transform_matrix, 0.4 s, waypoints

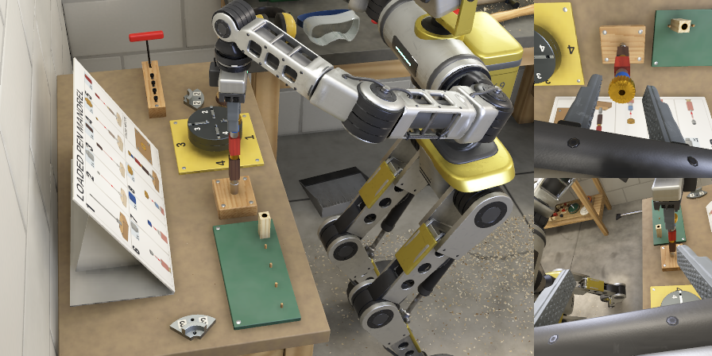R 419 -126 391, -14 83 -54, 99 9 -11, 110. L 502 81 228, 0 0 -100, 34 94 0, 45. Base. Camera 819 1247 1146, -24 -71 -66, -96 29 3
right matrix: 0.046 0.990 -0.136 0.419 0.549 0.089 0.831 -0.126 0.835 -0.112 -0.539 0.391; gripper: 0.110
left matrix: -0.940 0.340 0.000 0.502 0.340 0.940 -0.003 0.081 -0.001 -0.003 -1.000 0.228; gripper: 0.045
base: 0.000 0.000 0.000

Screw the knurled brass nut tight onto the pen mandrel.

right matrix: 0.045 0.990 -0.136 0.419 0.549 0.089 0.831 -0.126 0.835 -0.112 -0.539 0.391
left matrix: -0.940 0.340 0.000 0.501 0.340 0.940 -0.003 0.081 -0.001 -0.003 -1.000 0.240; gripper: 0.058
